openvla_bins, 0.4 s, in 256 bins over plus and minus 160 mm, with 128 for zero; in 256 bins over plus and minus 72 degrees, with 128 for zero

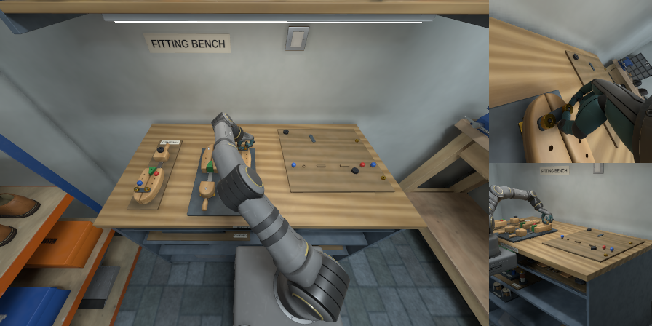R 8 -67 799, 0 65 76, 89 -35 29, 6, tips 15 25 90, 15 51 92, 5 38 53. Base. Head 0 49. Camera 623, 0 -65 -76

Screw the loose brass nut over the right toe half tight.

128 126 127 129 87 80 35 128 123 129 128 133 129 128 128 128 128 128 128 128 128
